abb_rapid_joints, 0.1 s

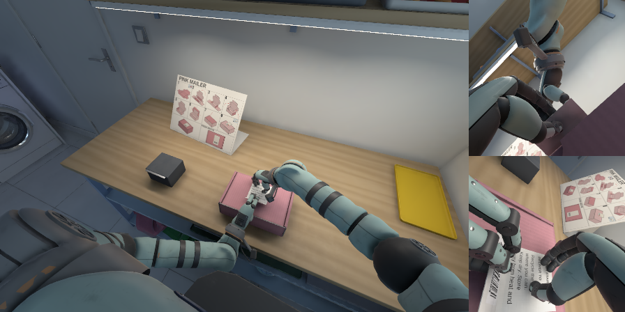R joints 59 3 -65 54 70 -49 8, 480 139 891, 1 1 -100, 47 88 1, 26, tips 13 22 103, 17 61 104, 3 60 104. L joints 8 28 -62 89 60 79 -79, 412 131 908, 93 -3 -37, -37 1 -93, 7, tips 13 -28 104, 17 -47 105, 3 -47 104. Torso joints 371. Base. Head 27 46. Camera 74 38 1503, 61 32 -73, 45 -89 -1
T_ROB_R: MoveAbsJ [59.0,2.7,-65.3,53.6,69.8,-48.6,8.2], vmax, fine, tool0;
T_ROB_R: g_MoveTo 25.6;
T_ROB_R: Set_thumb [12.9,22.4,102.9];
T_ROB_R: Set_index [17.1,60.9,104.1];
T_ROB_R: Set_middle [3.2,60.4,103.8];
T_ROB_L: MoveAbsJ [8.2,28.3,-61.6,88.9,59.5,79.0,-79.4], vmax, fine, tool0;
T_ROB_L: g_MoveTo 6.7;
T_ROB_L: Set_thumb [13.1,-27.8,104.2];
T_ROB_L: Set_index [16.8,-46.8,104.9];
T_ROB_L: Set_middle [3.4,-47.3,103.5];
Set_torso [371.2];
Set_base [0.0,0.0,0.0];
Set_head [26.9,45.6];

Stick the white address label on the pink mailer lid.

T_ROB_R: MoveAbsJ [58.6,2.1,-65.7,52.0,69.9,-48.2,7.1], vmax, fine, tool0;
T_ROB_R: g_MoveTo 24.5;
T_ROB_R: Set_thumb [12.9,21.4,104.0];
T_ROB_R: Set_index [17.1,58.3,104.2];
T_ROB_R: Set_middle [3.3,60.5,104.4];
T_ROB_L: MoveAbsJ [7.5,28.5,-61.5,90.0,59.3,79.0,-80.1], vmax, fine, tool0;
T_ROB_L: g_MoveTo 17.1;
T_ROB_L: Set_thumb [13.0,-22.0,103.2];
T_ROB_L: Set_index [16.8,-54.6,105.0];
T_ROB_L: Set_middle [3.4,-54.0,104.7];
